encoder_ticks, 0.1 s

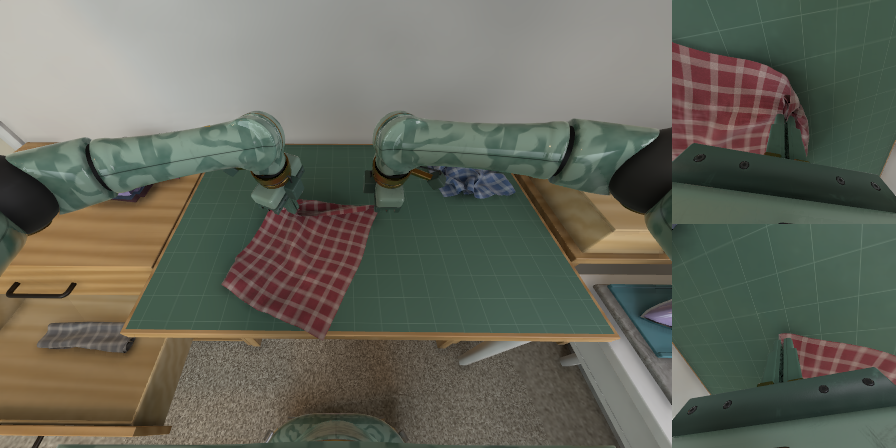R joints 98 26 -98 94 99 -89 8, 568 -97 857, 25 1 -97, -97 0 -25, 2. L joints 92 30 -90 95 98 -89 -22, 565 101 856, 23 -11 -97, 88 -41 25, 2. Torso joints 252. Base. Head 0 52. Camera 179 0 1280, 62 0 -78, 0 -100 0
3162,2343,931,3115,3169,1031,2137,2,3092,2390,1024,3131,3161,1035,1797,2,252,0,0,2048,2049,2635

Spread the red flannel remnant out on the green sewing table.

3128,2305,948,2993,3147,1064,2046,3,3065,2347,1040,3010,3141,1068,1708,0,252,0,0,2048,2049,2636
